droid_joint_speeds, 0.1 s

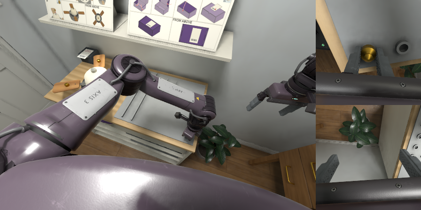R joints 145 61 -145 110 -78 21 129, 434 -359 1092, 0 0 -100, 0 100 0, 110. L joints 83 -12 -117 76 -63 -1 63, 377 -114 842, 0 0 -100, 89 -46 0, 26. Torso joints 800. Base. Head 10 57. Camera 125 9 1497, 53 10 -84, 18 -98 0

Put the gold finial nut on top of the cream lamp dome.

[0.00, 0.00, 0.00, 0.00, 0.00, 0.00, 0.00, 0.00, 0.11, 0.06, 0.10, 0.14, -0.09, 0.03, 0.05, 1.00, 0.000, 0.000, 0.000, 0.00, 0.00, 0.00]
